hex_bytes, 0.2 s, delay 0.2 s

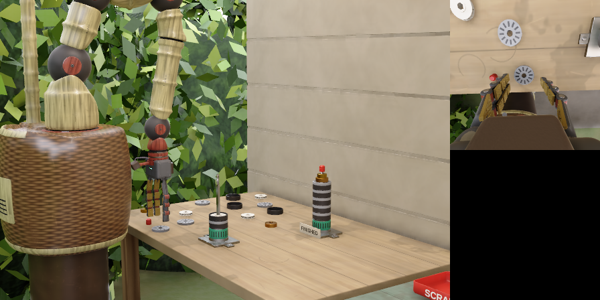R -217 523 2068, 0 100 0, 53 0 -85, 74. Base. Camera 581, 0 15 99, 100 1 0

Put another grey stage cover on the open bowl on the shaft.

8177EB8BD8007FA7866FB800800800
